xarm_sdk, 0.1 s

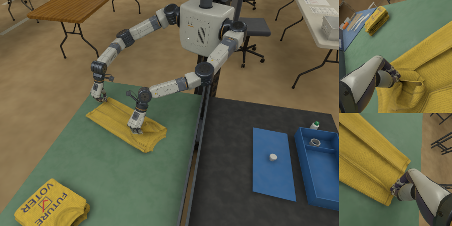R 654 -330 834, -34 -2 -94, 94 3 -34, 0, tips 14 42 124, 22 48 125, 5 48 126, -13 47 122, -28 48 109. L 726 5 839, -11 -1 -99, -99 -3 11, 0, tips 13 -44 124, 21 -49 125, 3 -47 125, -13 -46 122, -28 -49 109. Camera 1248 616 1769, -56 -42 -71, -59 81 0
right.set_servo_cartesian([653.7, -330.0, 834.3, -159.9, 0.3, 92.0])
right.set_gripper_position(0)
right.move_thumb(14.2, 41.7, 124.4)
right.move_index(21.7, 48.2, 125.0)
right.move_middle(4.6, 48.5, 125.9)
right.move_ring(-12.6, 47.1, 122.0)
right.move_little(-27.8, 48.5, 109.5)
left.set_servo_cartesian([726.0, 5.3, 839.4, 173.4, -0.1, -88.1])
left.set_gripper_position(0)
left.move_thumb(12.9, -43.8, 123.7)
left.move_index(21.5, -49.2, 125.3)
left.move_middle(2.8, -47.4, 125.5)
left.move_ring(-13.0, -46.4, 121.5)
left.move_little(-28.1, -49.1, 108.7)

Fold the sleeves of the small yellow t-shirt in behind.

right.set_servo_cartesian([654.7, -329.8, 833.3, -159.6, 0.2, 92.0])
right.move_thumb(21.2, 84.1, 97.8)
right.move_index(17.5, 23.8, 111.1)
right.move_middle(5.1, 34.8, 117.8)
right.move_ring(-12.6, 47.8, 122.0)
right.move_little(-27.8, 48.4, 109.5)
left.set_servo_cartesian([728.4, 6.3, 840.4, 173.4, -0.1, -89.6])
left.move_thumb(20.6, -83.8, 99.0)
left.move_index(17.7, -25.6, 112.7)
left.move_middle(5.0, -35.7, 118.7)
left.move_ring(-13.0, -46.4, 121.6)
left.move_little(-28.0, -49.1, 108.8)
